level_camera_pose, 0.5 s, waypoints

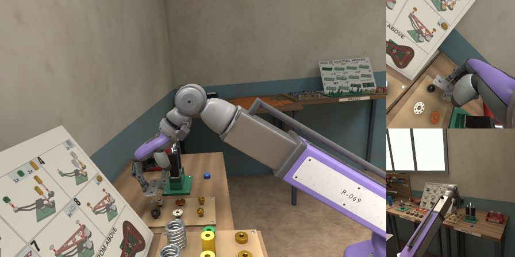R -124 280 542, 0 100 0, -100 -1 6, 21, tips 15 29 122, 24 65 123, 6 66 122, -8 29 71, -16 30 61. Base. Camera 1181, -2 26 97, 100 9 0
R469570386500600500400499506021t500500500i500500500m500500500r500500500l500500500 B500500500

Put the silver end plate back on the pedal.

R474546398500600500400500507007t501515495i499491498m500494498r500499493l500501497
